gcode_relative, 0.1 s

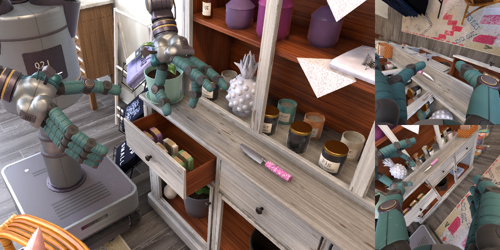R 686 -13 1037, 48 73 -48, 69 -65 -30, 202, tips 0 -119 232, 37 116 235, 0 116 235, -37 116 235. L 678 265 981, 59 -20 -78, -80 -27 -54, 93, tips 0 72 232, 37 -164 207, 0 -50 233, -37 -164 207. Camera 1452 -321 1580, -64 51 -58, 62 78 0

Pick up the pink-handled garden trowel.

T2 G91 G1 X6.6 Y6.4 Z-4.8 A2.9 B-0.4 C-3.3 S72.0
T2 M100 (thumb) 0.0 -5.0 0.0
T2 M100 (middle) 0.0 4.4 -8.5
